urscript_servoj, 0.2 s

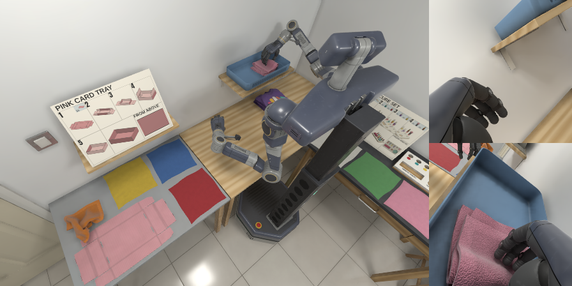R joints 35 75 -42 44 87 -103 -77, 589 -266 383, 2 11 -99, 11 99 11, 39, tips 15 20 125, 21 74 125, 4 74 125, -13 72 122, -28 74 109. L joints -11 -10 48 108 77 -75 -65, 416 231 243, 42 -41 -81, -73 38 -57, 34, tips 15 -22 124, 21 -72 125, 4 -71 125, -13 -72 121, -28 -74 109. Torso joints 702. Base. Camera -237 753 1225, 47 -34 -81, -56 -83 2
servoj([0.6174, 1.3060, -0.7303, 0.7725, 1.5263, -1.7914, -1.3452]) # right
rq_move(153) # right
set_thumb([0.015, 0.020, 0.125]) # right
set_index([0.021, 0.074, 0.125]) # right
set_middle([0.004, 0.074, 0.125]) # right
set_ring([-0.013, 0.072, 0.122]) # right
set_little([-0.028, 0.074, 0.109]) # right
servoj([-0.1921, -0.1826, 0.8314, 1.8764, 1.3386, -1.3077, -1.1410]) # left
rq_move(164) # left
set_thumb([0.015, -0.022, 0.124]) # left
set_index([0.021, -0.072, 0.125]) # left
set_middle([0.004, -0.071, 0.125]) # left
set_ring([-0.013, -0.072, 0.121]) # left
set_little([-0.028, -0.074, 0.109]) # left
set_torso([0.702])
set_base([0.000, 0.000, 0.0000])

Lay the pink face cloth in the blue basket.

servoj([0.6156, 1.3089, -0.7323, 0.7720, 1.5231, -1.7921, -1.3416]) # right
rq_move(141) # right
set_thumb([0.015, 0.018, 0.124]) # right
set_index([0.021, 0.076, 0.125]) # right
set_middle([0.004, 0.076, 0.125]) # right
set_ring([-0.012, 0.075, 0.122]) # right
set_little([-0.028, 0.077, 0.109]) # right
set_thumb([0.015, -0.023, 0.124]) # left
set_index([0.021, -0.071, 0.125]) # left
